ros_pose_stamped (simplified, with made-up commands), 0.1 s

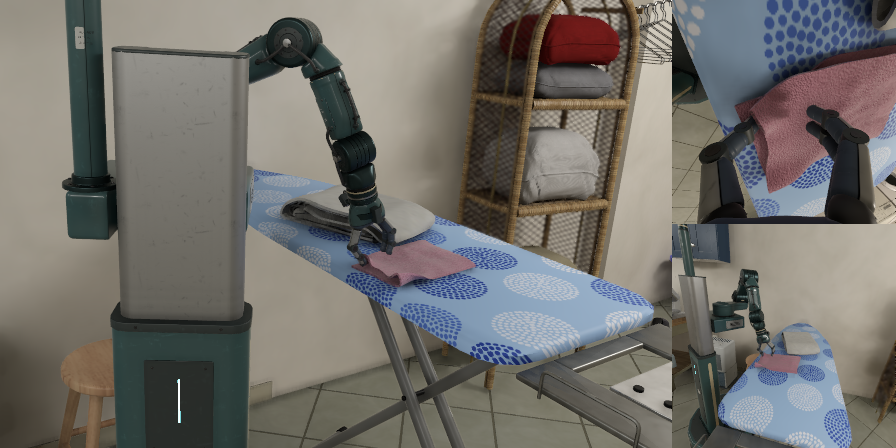R 145 -350 930, 16 -26 -95, 48 -82 31, 45, tips 0 -30 123, 10 29 123, -10 30 123. Camera -1167 -163 1385, 95 -8 -29, -6 -100 6
pose: {position: {x: 0.1451, y: -0.3497, z: 0.9300}, orientation: {x: 0.954, y: 0.257, z: 0.043, w: 0.149}}
gripper: {position: 0.0454}
thumb: {thumb_x: 0.0000, thumb_y: -0.0305, thumb_z: 0.1225}
index: {index_x: 0.0097, index_y: 0.0292, index_z: 0.1234}
middle: {middle_x: -0.0097, middle_y: 0.0295, middle_z: 0.1234}

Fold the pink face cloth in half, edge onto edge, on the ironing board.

pose: {position: {x: 0.1448, y: -0.3497, z: 0.9301}, orientation: {x: 0.954, y: 0.257, z: 0.043, w: 0.149}}
gripper: {position: 0.0510}
thumb: {thumb_x: 0.0000, thumb_y: -0.0329, thumb_z: 0.1225}
index: {index_x: 0.0097, index_y: 0.0318, index_z: 0.1234}
middle: {middle_x: -0.0097, middle_y: 0.0323, middle_z: 0.1233}
